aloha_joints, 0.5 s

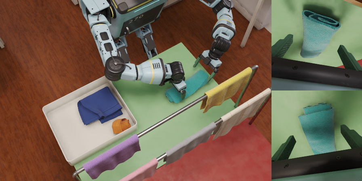R joints 105 18 -99 86 -94 74 -22, 510 -39 864, 0 9 -100, -100 -1 0, 110. L joints 68 41 -53 100 -101 76 -41, 494 150 857, 4 -50 -87, 100 7 0, 110. Torso joints 443. Base. Camera 1149 -612 2372, -44 22 -87, 51 86 -4
[1.180, 0.722, -0.921, 1.750, -1.771, 1.323, -0.720, 1.00, 1.839, 0.318, -1.725, 1.504, -1.642, 1.286, -0.379, 1.00, 0.443, 0.000, 0.000, 0.000]

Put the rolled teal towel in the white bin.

[1.178, 0.709, -0.930, 1.729, -1.785, 1.315, -0.733, 1.00, 1.829, 0.308, -1.733, 1.493, -1.653, 1.283, -0.376, 1.00, 0.443, 0.000, 0.000, 0.000]
